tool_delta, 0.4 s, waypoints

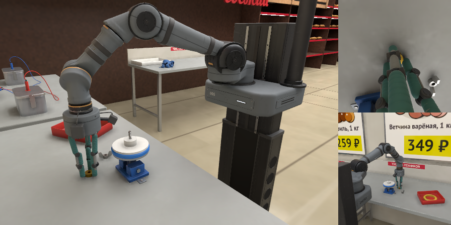R -249 427 639, 0 100 0, -92 0 39, 26. Base. Camera 444, 0 34 94, 100 -1 0

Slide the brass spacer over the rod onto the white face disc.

R487478365500500500498
